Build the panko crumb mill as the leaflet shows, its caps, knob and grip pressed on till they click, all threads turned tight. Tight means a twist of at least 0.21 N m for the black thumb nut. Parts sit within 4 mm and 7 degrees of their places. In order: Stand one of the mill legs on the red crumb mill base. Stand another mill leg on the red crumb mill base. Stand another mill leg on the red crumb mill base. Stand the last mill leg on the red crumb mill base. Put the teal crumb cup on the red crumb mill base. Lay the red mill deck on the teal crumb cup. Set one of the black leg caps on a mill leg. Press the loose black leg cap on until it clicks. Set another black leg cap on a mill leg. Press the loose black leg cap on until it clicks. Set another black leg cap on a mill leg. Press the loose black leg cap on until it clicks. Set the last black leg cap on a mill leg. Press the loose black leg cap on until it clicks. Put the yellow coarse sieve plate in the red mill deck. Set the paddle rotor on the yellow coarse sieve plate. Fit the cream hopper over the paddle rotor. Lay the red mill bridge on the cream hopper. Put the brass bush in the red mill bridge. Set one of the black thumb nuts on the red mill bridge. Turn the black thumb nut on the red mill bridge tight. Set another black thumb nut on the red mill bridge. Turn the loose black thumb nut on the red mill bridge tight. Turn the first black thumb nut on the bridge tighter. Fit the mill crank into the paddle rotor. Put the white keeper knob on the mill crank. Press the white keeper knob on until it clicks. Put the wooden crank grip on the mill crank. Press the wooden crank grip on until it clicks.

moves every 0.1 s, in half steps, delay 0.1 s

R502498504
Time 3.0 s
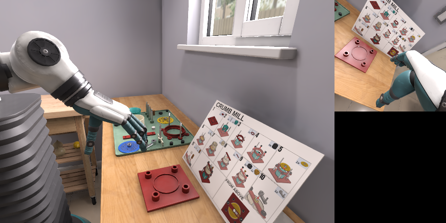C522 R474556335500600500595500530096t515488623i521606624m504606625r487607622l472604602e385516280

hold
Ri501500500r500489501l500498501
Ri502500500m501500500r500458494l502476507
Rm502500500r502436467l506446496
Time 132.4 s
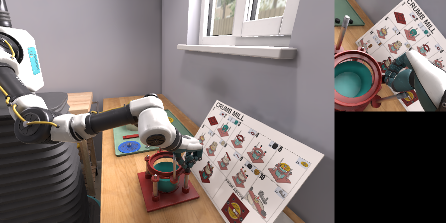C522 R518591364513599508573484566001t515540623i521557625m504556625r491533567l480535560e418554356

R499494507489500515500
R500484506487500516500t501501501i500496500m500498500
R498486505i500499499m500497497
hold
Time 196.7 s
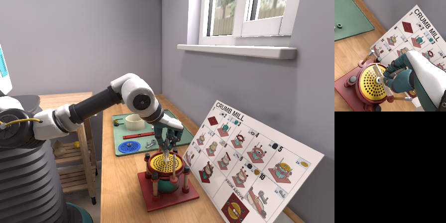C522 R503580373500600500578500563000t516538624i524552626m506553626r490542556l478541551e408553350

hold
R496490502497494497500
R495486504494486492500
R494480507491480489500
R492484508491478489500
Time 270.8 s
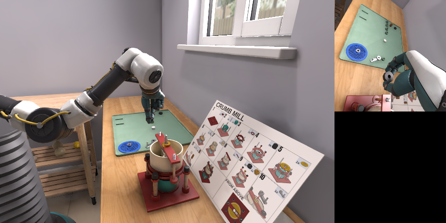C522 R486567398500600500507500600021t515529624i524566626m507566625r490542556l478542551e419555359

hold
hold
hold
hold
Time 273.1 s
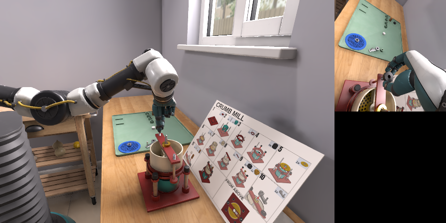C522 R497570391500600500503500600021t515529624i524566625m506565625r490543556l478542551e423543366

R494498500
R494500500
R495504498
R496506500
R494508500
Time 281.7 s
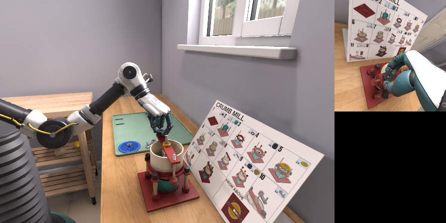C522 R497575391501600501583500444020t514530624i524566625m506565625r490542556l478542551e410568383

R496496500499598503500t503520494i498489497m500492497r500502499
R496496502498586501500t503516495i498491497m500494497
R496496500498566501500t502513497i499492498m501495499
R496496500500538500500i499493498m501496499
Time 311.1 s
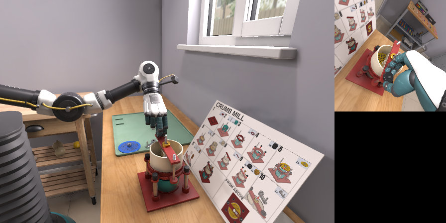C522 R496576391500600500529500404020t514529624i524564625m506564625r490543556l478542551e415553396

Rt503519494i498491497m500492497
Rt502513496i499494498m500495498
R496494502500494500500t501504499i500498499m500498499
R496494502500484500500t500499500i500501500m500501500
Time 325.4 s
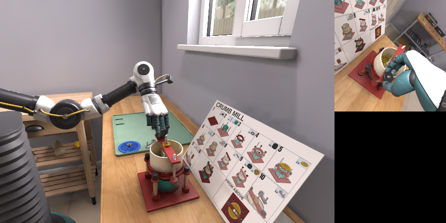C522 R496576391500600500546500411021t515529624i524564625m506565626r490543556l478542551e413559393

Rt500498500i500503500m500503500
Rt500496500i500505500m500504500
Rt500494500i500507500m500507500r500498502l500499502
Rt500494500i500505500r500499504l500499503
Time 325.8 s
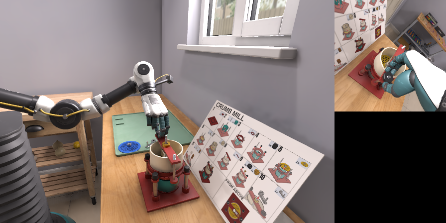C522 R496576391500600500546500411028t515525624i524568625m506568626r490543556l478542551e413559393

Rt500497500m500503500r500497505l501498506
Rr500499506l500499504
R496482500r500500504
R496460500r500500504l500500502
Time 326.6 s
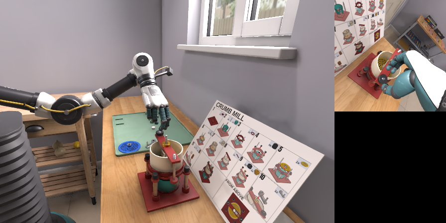C522 R497566392500600500551500414036t515521624i524572625m506572626r490540565l478540558e415555395

R502508525500464500500
R502516525499464498500l500499501
R502518525499464498500
R504518524500464500500
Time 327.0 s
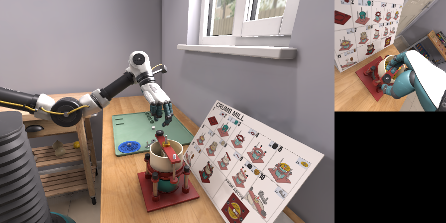C522 R498568397500600500571500430036t515521624i524572625m506572626r490540566l479539559e413560394

R505518526500462500500
R504518524502462499500
R502520525502464499500
R502518525500464500500
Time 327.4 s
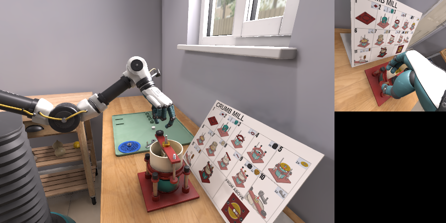C522 R499573402500600500587500451036t515521624i524572625m506572626r490540566l478539559e411564392

R502518525500464500500
R504518524500464500500
R504518524502464499500
R504518524502464499500
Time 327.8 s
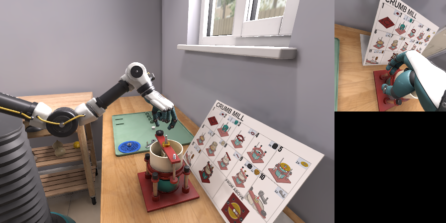C522 R500577408499600500597500475036t515521624i524572625m506572626r490540566l478539559e410567390

R502514521501470497500
R500510515499476498500
R498504510500486500500
hold
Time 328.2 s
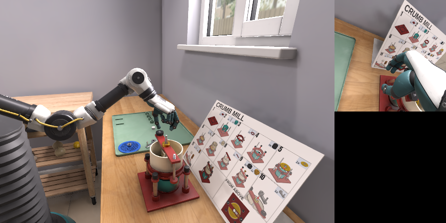C522 R501581411500600500600500495036t515521624i524572625m506572626r490540566l478539559e409568389

hold
hold
B502500504
B508500515
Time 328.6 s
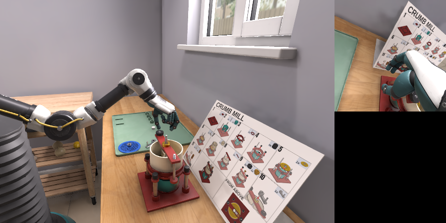C522 R501581412500600500600500496036t515521624i524572625m506572626r490540566l478539559e409568389

R499498503 B516500529
B524501543
B530502554
B535502563
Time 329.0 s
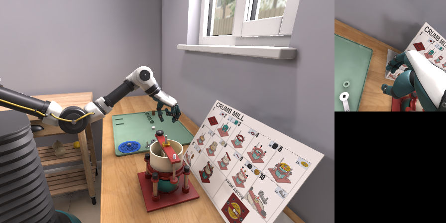C522 R506581442500600501600500508036t515521624i524572625m506572626r490540566l478539559e417568408

B537502569
B539503572
B539503571
B537502568
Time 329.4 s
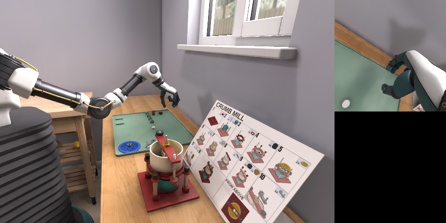C522 R504581496500600500596500530036t515521624i524572625m506572626r490540566l478539559e425568443

B533502561
B528502553
B521501540
B514500527
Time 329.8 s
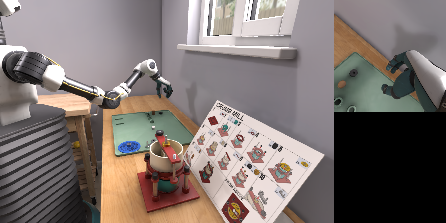C522 R496581535500600500589500545036t515521624i524572625m506572626r490540566l478539559e426569469

B507500512
hold
hold
hold
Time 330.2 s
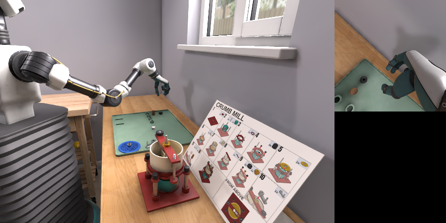C522 R494581539500600500589500546036t515521624i524572625m506572626r490540566l478539559e426569473

hold
hold
hold
hold
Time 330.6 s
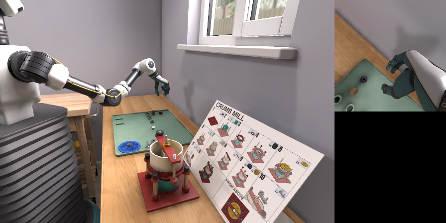C522 R494581539500600500589500547036t515521624i524572625m506572626r490540566l478539559e425568473

hold
R495522504500490500500t500498500i500502500m500502500
R492550512500480500500
R491576519500472500500
R491588521500468500500
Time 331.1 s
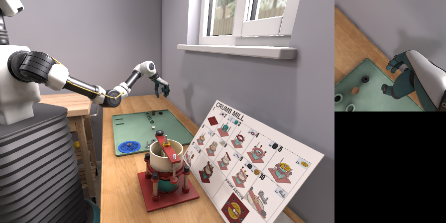C522 R493588541500600500584500554039t515520624i524574625m506574626r490540566l478539559e425571471

R490594522502466499500
R490594522502466499500
R491580515502476499500
R494564507502488499500
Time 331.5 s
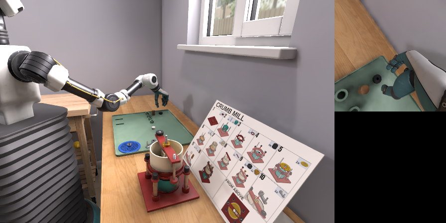C522 R492608546499600500569500572040t515520624i524574625m506574626r490540566l478539559e423575469

R496548502
R497532499499498498500
R497514499
hold
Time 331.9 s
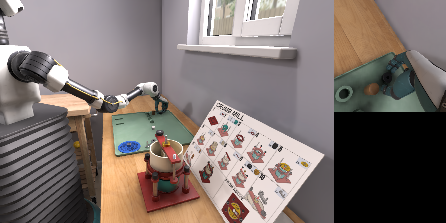C522 R492618546500600500566500575040t515520624i524574625m506574626r490540566l478539559e422576469

hold
hold
Rt500512500i500488500m500488500
Rt500504500i500498500m500497499r500500499
Rt500504500i500496500m500496499
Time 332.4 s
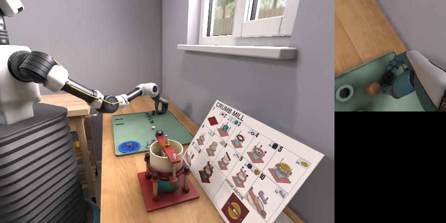C522 R492618546500600500566500575026t515526624i524567626m506567626r490540566l478539559e422576469

Rt500504500i500495500m500495500
Rt500504500i500495500m500496500
Rt500504500i500494500m500495500
Rt500503499i499498499m500499499
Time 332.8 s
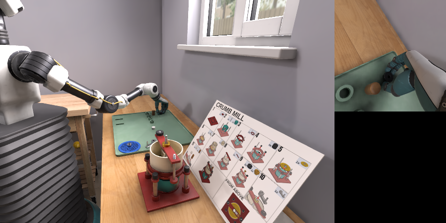C522 R492618546500600500566500575023t515527625i524565626m506565626r490540566l478539559e422576469

Rt501509498i499496499m500497499r500500499l501500499
Rt501514496i499494498m500494498r500500497l501500497
Rt501515496i499493498m500494498
R497482499i499492498m500492497r500500497
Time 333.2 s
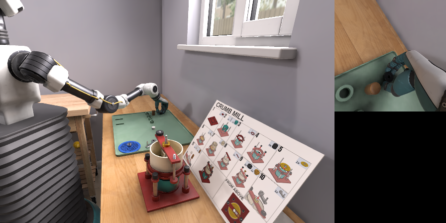C522 R492618546500600500566500575021t515529624i524565626m507565625r490540563l479539557e422576469

R497460499r500500497l501501498
R498434496500498500500l501501498
R501416491500492500500r500500497l500501498
R503410486500482500500
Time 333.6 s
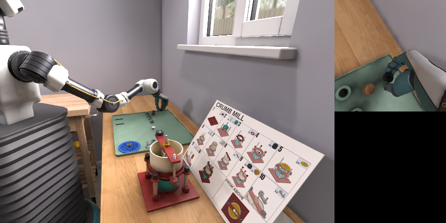C522 R492607546500600500565500576021t515528624i524564626m507565625r490540560l479540555e424575468

R504416479500470500500r500501497l500500498
R506426474500464500500
R507434471501462502500r500501498l500501498
R505438472501464502500
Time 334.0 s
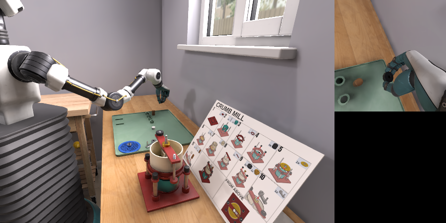C522 R494592541500600500545500589021t515528624i524564626m507565625r490541558l479540553e432570464

R505436472500464500500t502514496r499501499l500501499
R505436472500462500500
R505436472500462500500
R505438472500464500500r500501499l500501499
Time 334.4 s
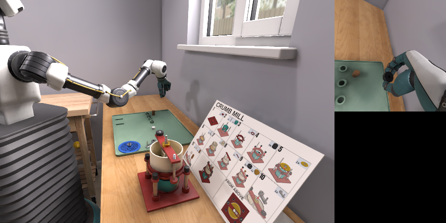C522 R495580535500600500520500598021t515528624i524564626m507565625r490542557l478541552e439563461

R505438472500464500500
R505440472501464502500
R505440472501464502500
R504446474500468500500
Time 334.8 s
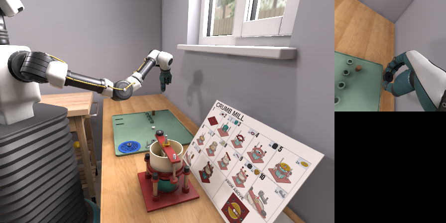C522 R497568530500600500494500600021t515528624i524564626m507565625r490542556l478542551e445553461

R502456480500474500500
R499470487500484500500
hold
R498494496
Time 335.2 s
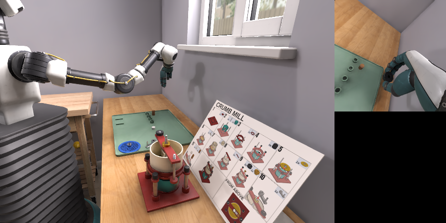C522 R498562527500600501481499598021t515528624i524564626m507565625r490542556l478542551e447547462

hold
R497496497500500500500
hold
B500500495
B499499485
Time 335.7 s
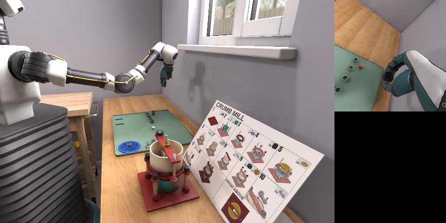C522 R498562526500600500482500598021t515528624i524564626m507565625r490542556l478542551e447547461

B499499474
B499498464
B499498454
B498497446
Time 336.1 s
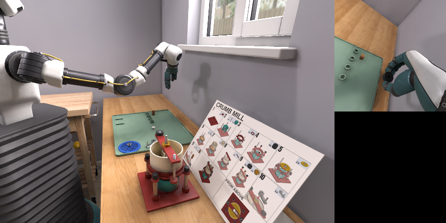C522 R508562507500600500492500600021t515528624i524564626m507565625r490542556l478542551e450547448

B497497439
B497497432
B497497427
B497496424
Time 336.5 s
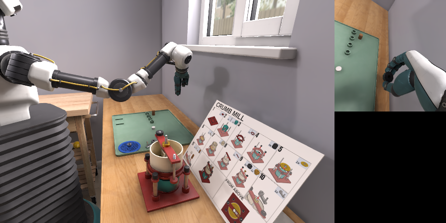C522 R520562469500600501513500599021t515528624i524564626m507565625r490542556l478542551e451547423

B497496422
B497497421
B497497423
B498497426
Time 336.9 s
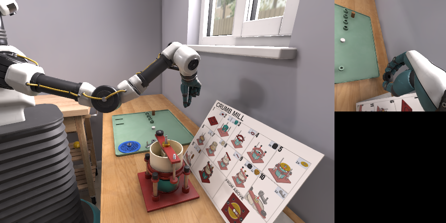C522 R524562421500600501536499593021t515528624i524564626m507565625r490542556l478542551e446547393

B498497430
B497497435
B497497442
B498497450
